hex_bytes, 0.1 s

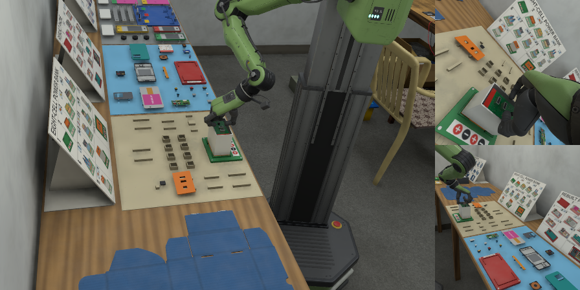R 91 826 1243, -6 97 24, -97 0 -25, 15, tips 17 26 105, 17 69 106, 6 44 72, -10 40 63. Base. Camera 922, 6 59 81, 99 -10 0

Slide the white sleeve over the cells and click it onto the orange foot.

8008017F9802808802C007FF7F18017FA8107FF800800800800800800800800800
